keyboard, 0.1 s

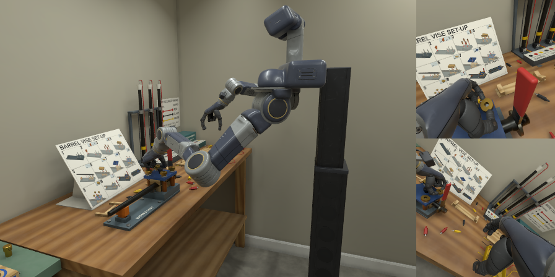R 16 225 1396, 0 100 1, -93 0 37, 69, tips 15 5 125, 24 89 126, 6 89 126, -10 40 66, -21 39 59. L -244 385 1220, 14 91 38, 94 0 -34, 14, tips 23 -26 108, 17 -66 107, 6 -44 66, -10 -40 59, -21 -41 54. Base. Camera 501, 0 20 98, 100 2 0

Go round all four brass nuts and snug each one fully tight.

L> r1 e5 x14
